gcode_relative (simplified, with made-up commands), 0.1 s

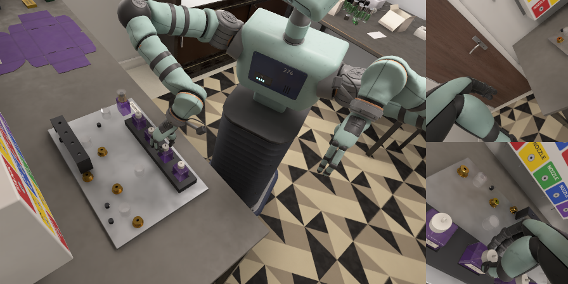R 476 -194 91, -17 0 -98, 82 -56 -14, 17, tips 13 23 104, 21 52 105, 6 52 106. L 413 228 311, 0 0 -100, -100 0 0, 81, tips 13 10 103, 18 -89 104, 3 -90 105. Base. Camera 905 119 784, -60 -22 -77, -49 86 14

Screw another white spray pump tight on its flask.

T1 G91 G1 X-0.3 Y0.5 Z-0.4 A0.3 B0.3 C10.9 S19.8
T1 M100 (thumb) -0.1 -1.9 0.1
T1 M100 (index) 0.3 2.5 0.0
T1 M100 (middle) 0.1 2.0 0.2
T2 G91 G1 X0.2 Y0.4 Z-0.1
